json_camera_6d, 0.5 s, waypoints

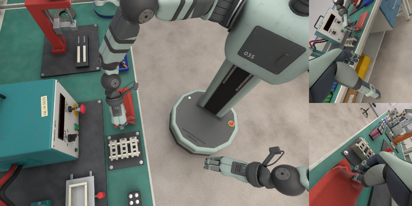R -128 82 755, -2 42 91, 16 90 -41, 0, tips 12 32 104, 21 42 105, 5 43 106, -8 36 47. L 228 214 613, -4 41 91, 94 33 -11, 81, tips 13 10 103, 18 -89 104, 3 -89 105, -11 -90 102. Camera 760, 3 -41 -91
{"right": {"position": [-0.128, 0.082, 0.755], "rotation": [0.987, -0.136, 0.087, 0.160, 0.899, -0.408], "gripper": 0.000, "thumb": [0.012, 0.032, 0.104], "index": [0.021, 0.042, 0.105], "middle": [0.005, 0.043, 0.106], "ring": [-0.008, 0.036, 0.047]}, "left": {"position": [0.228, 0.214, 0.613], "rotation": [0.346, -0.852, 0.393, 0.938, 0.330, -0.108], "gripper": 0.081, "thumb": [0.013, 0.010, 0.103], "index": [0.018, -0.089, 0.104], "middle": [0.003, -0.089, 0.105], "ring": [-0.011, -0.090, 0.102]}}

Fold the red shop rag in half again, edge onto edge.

{"right": {"position": [-0.137, 0.019, 0.739], "rotation": [0.987, -0.135, 0.093, 0.164, 0.833, -0.529], "gripper": 0.000, "thumb": [0.018, 0.070, 0.081], "index": [0.013, 0.022, 0.094], "middle": [0.003, 0.023, 0.092], "ring": [-0.008, 0.035, 0.048]}, "left": {"position": [0.228, 0.214, 0.613], "rotation": [0.346, -0.852, 0.392, 0.938, 0.330, -0.108], "gripper": 0.081, "thumb": [0.013, 0.010, 0.103], "index": [0.018, -0.089, 0.104], "middle": [0.003, -0.089, 0.105], "ring": [-0.011, -0.090, 0.102]}}
